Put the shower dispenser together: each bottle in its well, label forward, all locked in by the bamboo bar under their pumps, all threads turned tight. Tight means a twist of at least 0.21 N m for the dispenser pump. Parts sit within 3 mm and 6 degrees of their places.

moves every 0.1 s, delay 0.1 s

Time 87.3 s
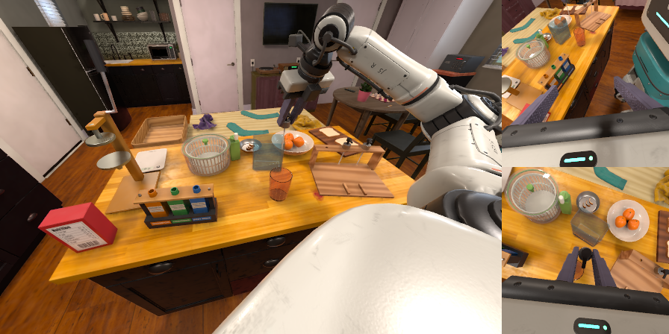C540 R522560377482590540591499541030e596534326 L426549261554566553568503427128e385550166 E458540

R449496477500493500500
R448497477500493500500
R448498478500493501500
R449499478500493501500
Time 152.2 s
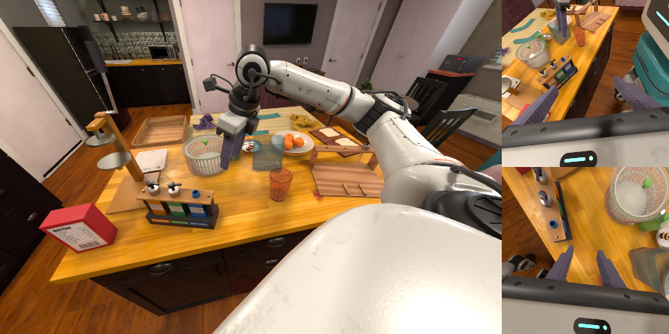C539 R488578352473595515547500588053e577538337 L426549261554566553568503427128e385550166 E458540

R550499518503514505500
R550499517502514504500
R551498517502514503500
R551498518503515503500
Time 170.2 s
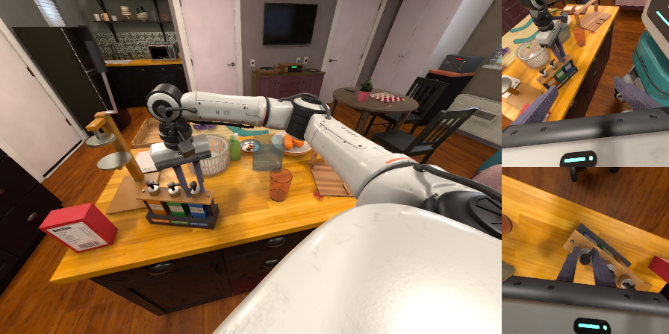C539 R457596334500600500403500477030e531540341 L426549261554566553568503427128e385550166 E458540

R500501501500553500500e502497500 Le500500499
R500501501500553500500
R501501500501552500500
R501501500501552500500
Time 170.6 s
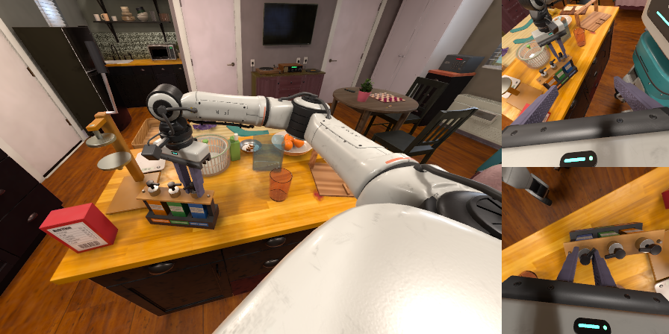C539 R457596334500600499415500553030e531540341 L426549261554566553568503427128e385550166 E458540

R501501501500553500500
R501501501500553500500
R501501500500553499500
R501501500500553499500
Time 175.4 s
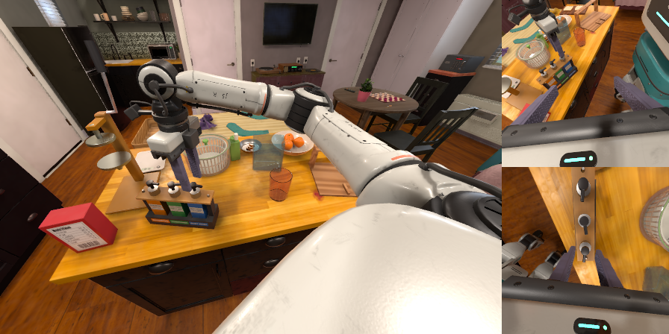C539 R457586334500600500505500600045e530535341 L426549261554566553568503427128e385550166 E458540

R500500500500447501500
R500500500500447501500
R500500501500447500500
R500500500500447500500
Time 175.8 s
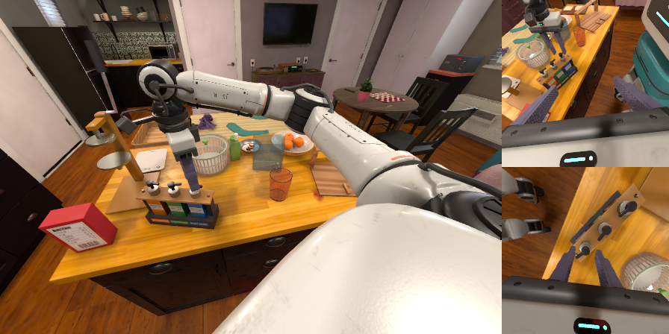C539 R457586334500600500432500574045e530536341 L426549261554566553568503427128e385550166 E458540

R500500500500447500500
R500500500500447500500
R500500500500447500500
R500500500500447500500
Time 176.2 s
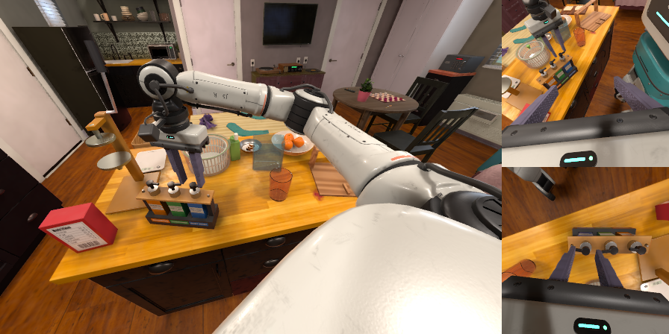C539 R457586334500600500400500503045e530536341 L426549261554566553568503427128e385550166 E458540

R500500500500447500500
R500500500500446500500
R500500500501447500500
R500500500501451500500
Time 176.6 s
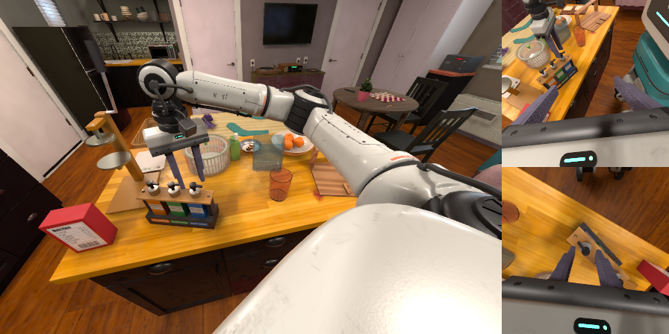C539 R457586334500600500428500431045e530536341 L426549261554566553568503427128e385550166 E458540

R500502500500457500500
R500510500500467500500
R500519500500476500500
R500523500500480500500
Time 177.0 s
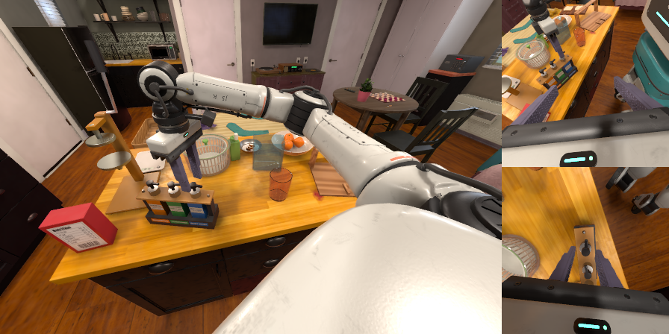C539 R457588334500600500478500403045e530538341 L426549261554566553568503427128e385550166 E458540

R500522500500482500500
R500513500500488500500
hold
R500500500
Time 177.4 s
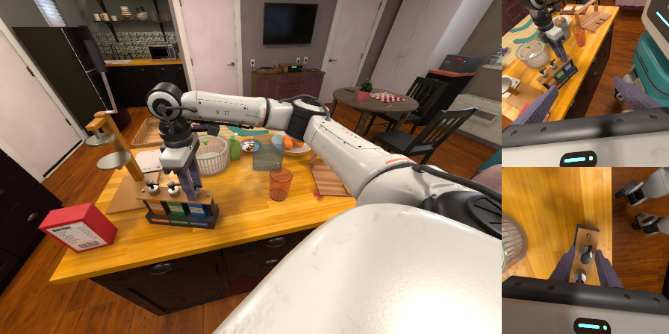C539 R457596334500600500500500400045e531541341 L426549261554566553568503427128e385550166 E458540

hold
R500500500500501500480
hold
R500500500500500500500
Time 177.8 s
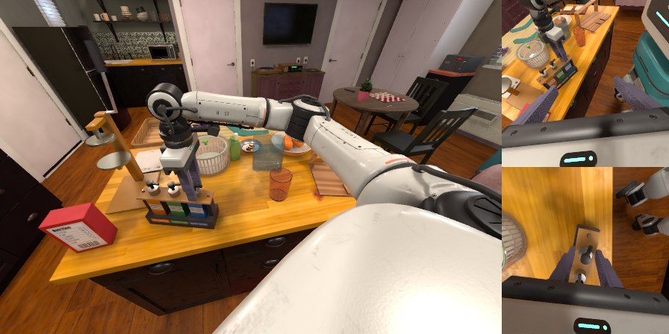C539 R457596334500600500499500400045e531541341 L426549261554566553568503427128e385550166 E458540

hold
hold
hold
R500500500500502500500e500497500
R500500500500510500494e501496501 Le500501501
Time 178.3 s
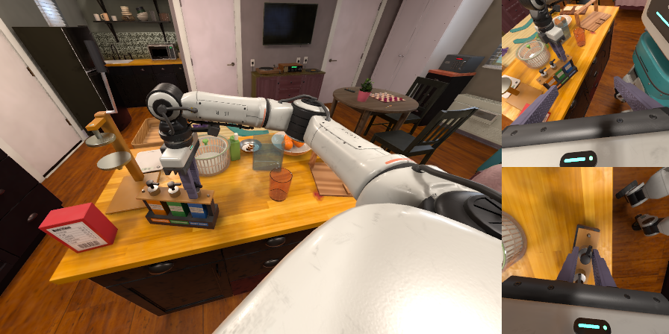C539 R457596334500600500499500400030e531541341 L426549261554566553568503427128e385550166 E458540

R500500500500521500500
R500500500500533500500
R500500500500542500500
R501500500500548500500
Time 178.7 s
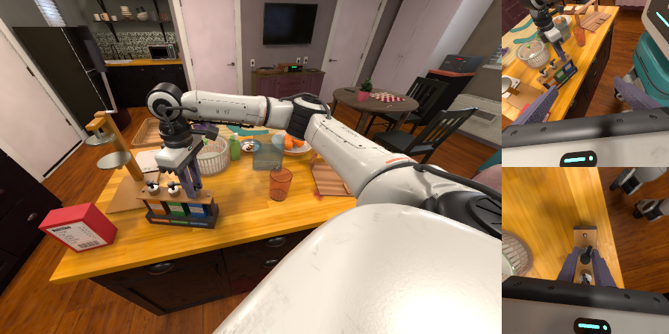C539 R457596334500600500462500408030e531540341 L426549261554566553568503427128e385550166 E458540

R501500500500552500500
R500501500500554500500
R500501501500555499500
R501501501500555499500
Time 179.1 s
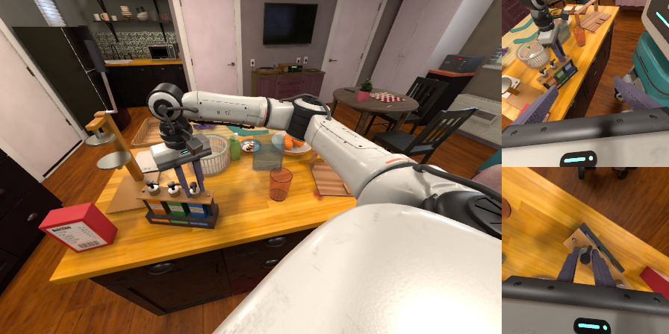C539 R457596334500600500408500461030e531541341 L426549261554566553568503427128e385550166 E458540

R501501500500555500500
R501501500500555500500
R501501500500554499500
R501501500500554499500
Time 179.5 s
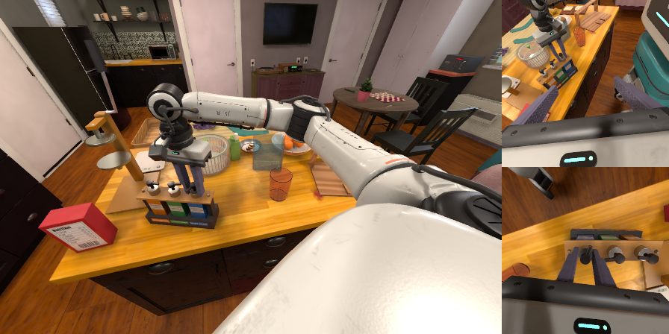C539 R457596334499600500409500541030e531542341 L426549261554566553568503427128e385550166 E458540

R501501500500555500500
R501501500500555500500
R501501500499554499500
R501501500499554499500
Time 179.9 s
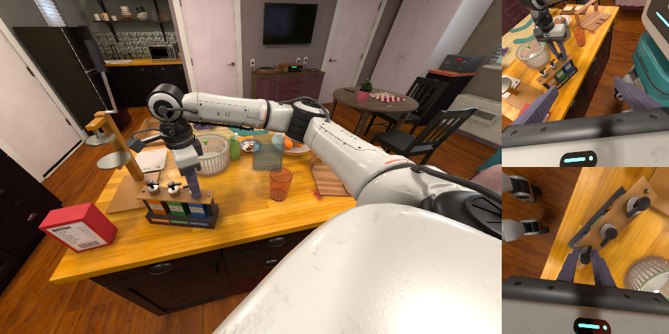C539 R457596334499600500467500594030e531542341 L426549261554566553568503427128e385550166 E458540

R501501500500554499500
R501501500500555500500
R501501500500555500500e500500500
R501501500499554499500
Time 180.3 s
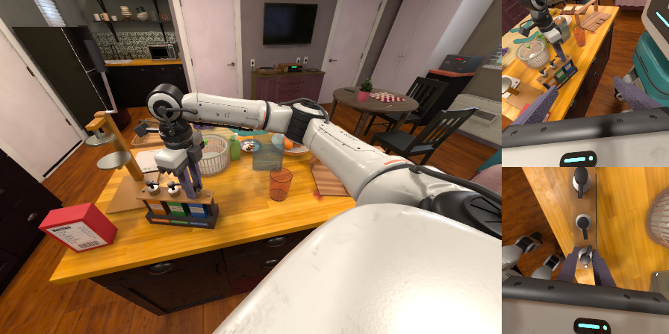C539 R457596334499600500546500589030e531543341 L426549261554566553568503427128e385550166 E458540

R501501500499554499500
R501501499500555499500
R501501499500555500500
R500501500500554500500
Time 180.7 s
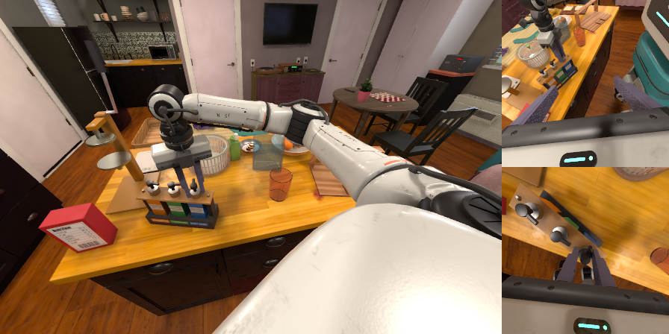C539 R457596334500600500596500527030e531544341 L426549261554566553568503427128e385550166 E458540

R500501500500554499500
R500501500500551499500
R501501500500546500500
R501501500500538500500
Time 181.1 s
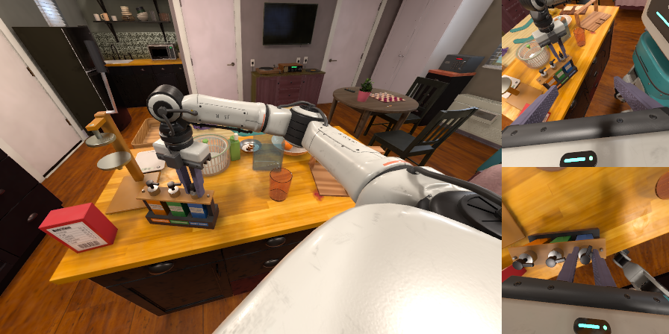C539 R457597334500600500588500452030e531545341 L426549261554566553568503427128e385550166 E458540

R500501500500528500500e499499500
R500501500500515499500
hold
hold
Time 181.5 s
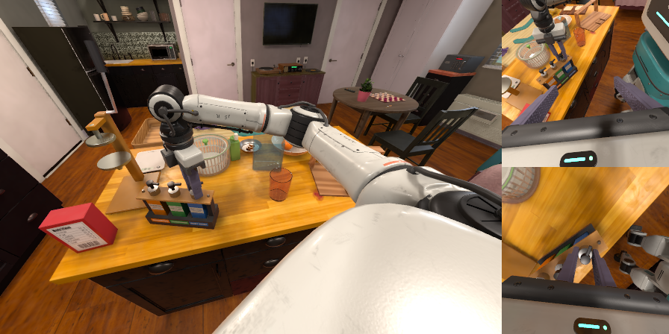C539 R457597334500600500566500425030e530545341 L426549261554566553568503427128e385550166 E458540

R501501500500500500515
hold
R500501500
hold
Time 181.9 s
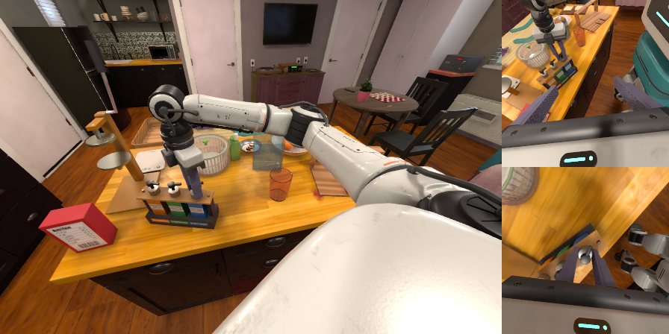C539 R457597334500600500566500425032e531545341 L426549261554566553568503427128e385550166 E458540

hold
hold
R500498500500498500500
R500489500500491500500
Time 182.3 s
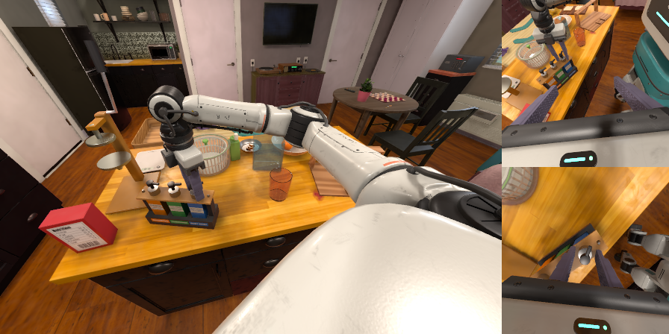C539 R457597334500600500566500425045e531545341 L426549261554566553568503427128e385550166 E458540

R500480500500484500500e499483501
R500476500500481500500e499477501
R500478500500479500500e500475500 Le500499498
R500487499500471500500e502482500
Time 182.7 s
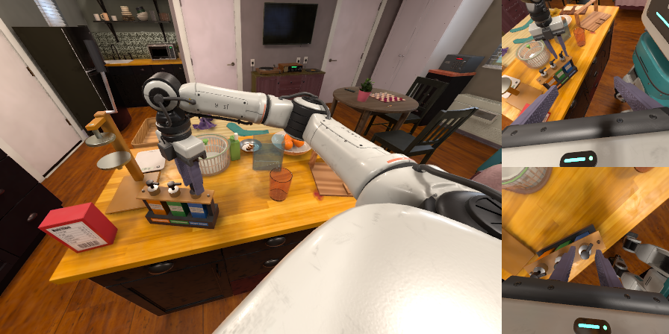C539 R457589334500600500582500443045e530536341 L426549261554566553568503427128e385550166 E458540

R500495500500462500500e502493500
R500499500500454500500e501497500
R500501500500449500500
R500500500500447500500
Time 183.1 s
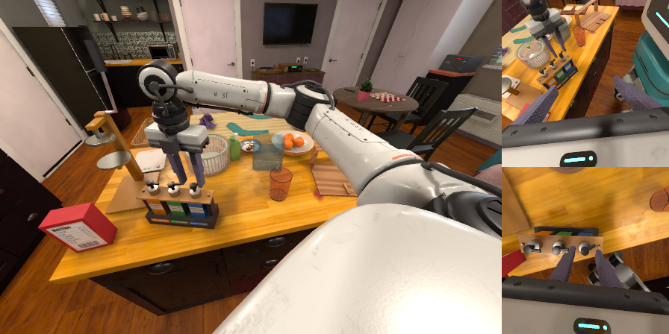C539 R457586334500600500600500499045e531534341 L426549261554566553568503427128e385550166 E458540

R499500500500446500500
R499500500500446500500
R500500500500447500500
R501500500500447501500
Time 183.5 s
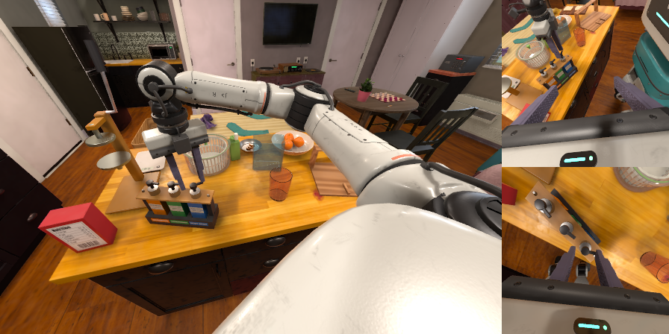C539 R457586334500600500570500572045e530534341 L426549261554566553568503427128e385550166 E458540

R501501500500446500500
R500500500500446500500
R499500500500447500500
R500500500500451500500
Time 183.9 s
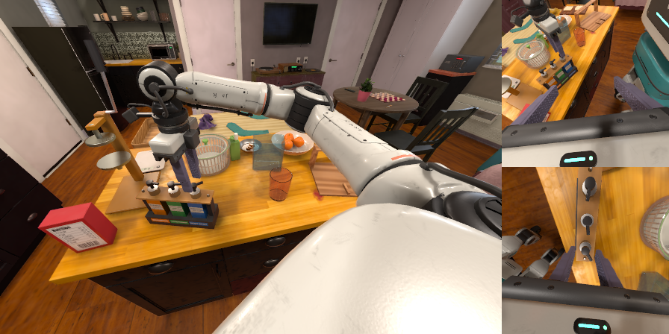C539 R457586334500600500497500600045e530535341 L426549261554566553568503427128e385550166 E458540

R500502500500457500500
R500510500500466500500
R500519500500475500500
R500524500500480500500
